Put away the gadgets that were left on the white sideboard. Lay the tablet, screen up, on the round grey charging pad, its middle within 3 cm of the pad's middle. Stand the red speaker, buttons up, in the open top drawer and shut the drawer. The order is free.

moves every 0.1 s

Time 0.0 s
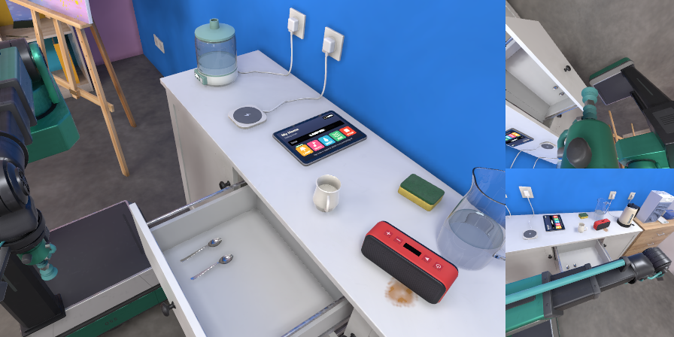C543 R419633334501600499403501474040e407590356

hold
R507500501
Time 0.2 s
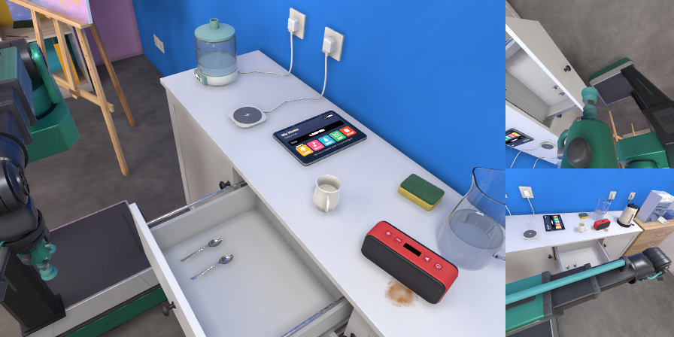C543 R419633334501600499403501474040e407590356

R518501503500501499500
R531501506499501498500
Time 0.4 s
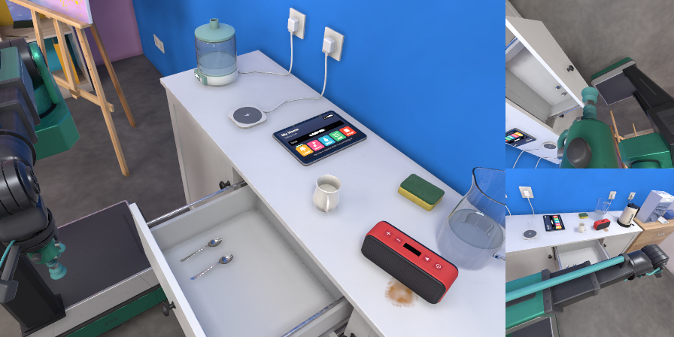C543 R424634335502600499403502475040e410590356

R543501509499501497500
R551501510499502496500
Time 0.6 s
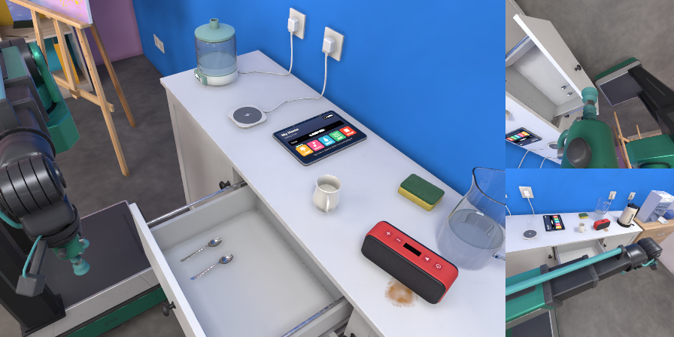C543 R434634337504600498403504476040e416590358

R554502509498502496500
R554502510498502496500
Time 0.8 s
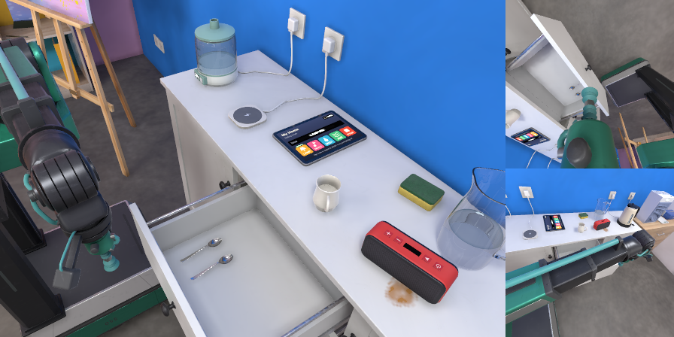C543 R446634339507600497403506477040e425590360

R555501510499502496500
R555501510499502496500
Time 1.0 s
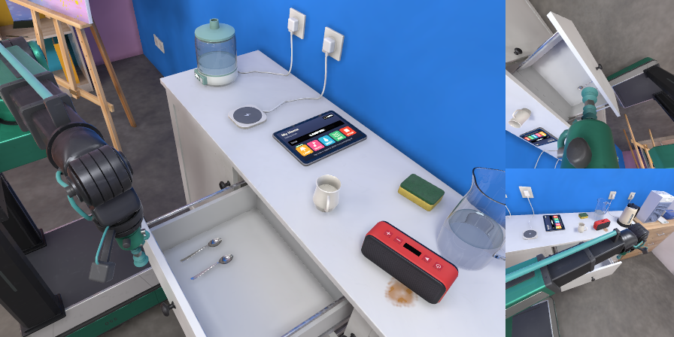C543 R457635341509599496403508479040e435591362

R555502510499502496500
R554502510498502495500
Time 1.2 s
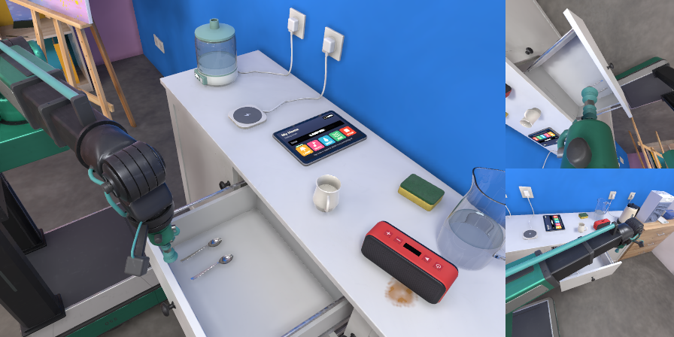C543 R469635343512599495403511480040e444591363

R554501510498502495500
R554502510499502496500
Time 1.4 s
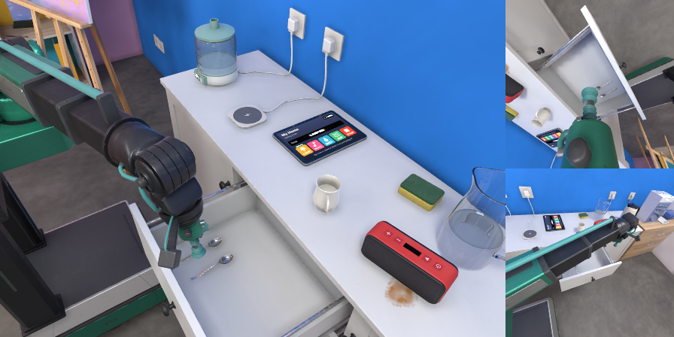C543 R481635345515599493403514481040e453591365

R553502510499502496500
R554502510499502496500
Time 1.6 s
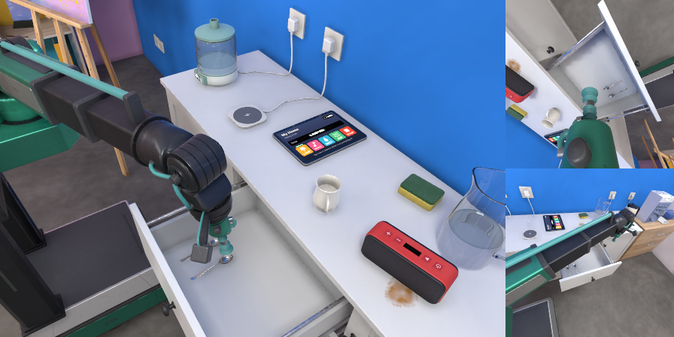C543 R492636347518598492403516483040e463592367

R554501510499502496500
R555501510498502496500
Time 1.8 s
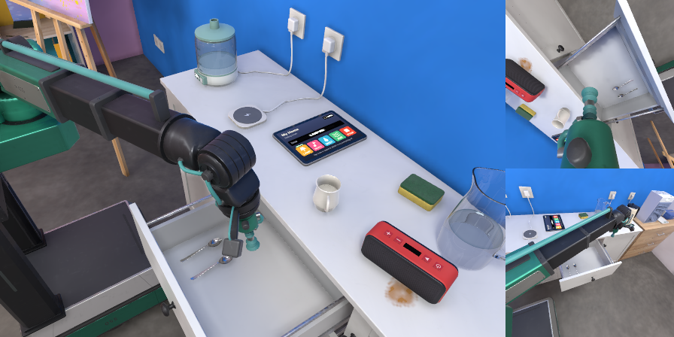C543 R504636350520598491403519484040e473592369

R554501510498502496500
R554502510499502496500
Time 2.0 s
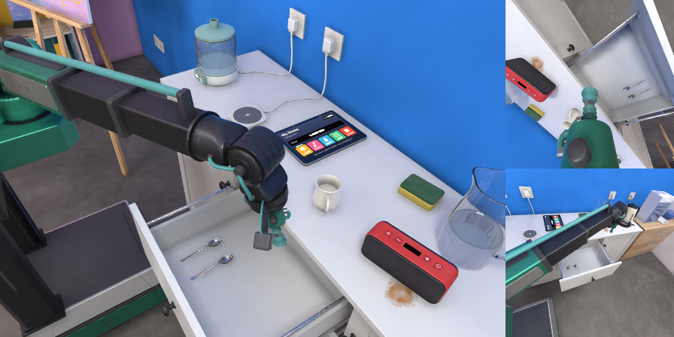C543 R516636352523597489403521485040e483593371

R553502510499501496500
R553502510499501496500
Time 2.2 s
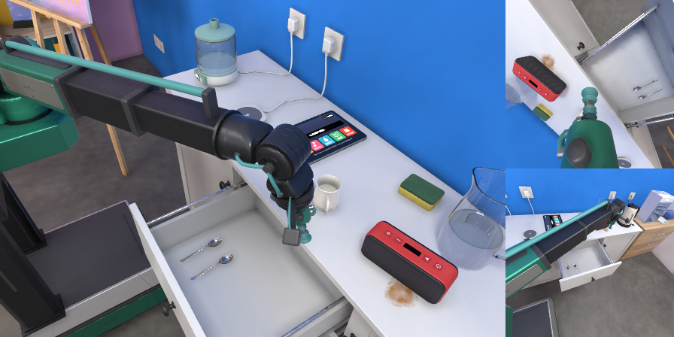C543 R528637354525596488404524486040e492593373

R554502510498502496500
R553503510498502496500
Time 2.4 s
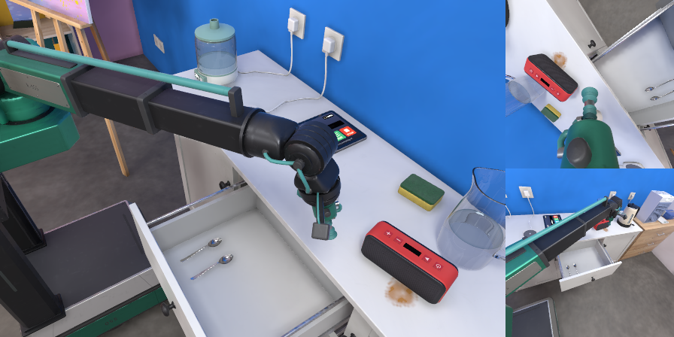C543 R539638356528595486404526487040e502594375

R553504510499502495500
R554507510499502495500
